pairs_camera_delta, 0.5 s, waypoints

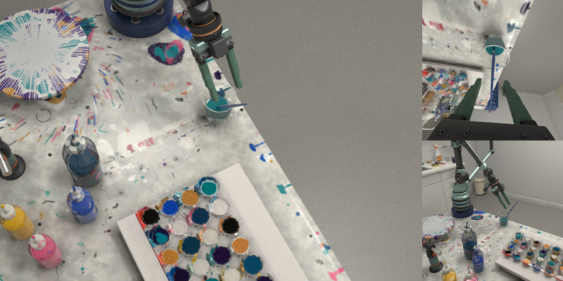R 33 -112 1328, 28 77 57, 83 -50 26, 50. Camera 1321, 4 -41 -91

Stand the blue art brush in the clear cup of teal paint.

position x=-12 y=-38 z=-37 rotation rx=+5.9 ry=-3.4 rz=+1.7 grip=+20
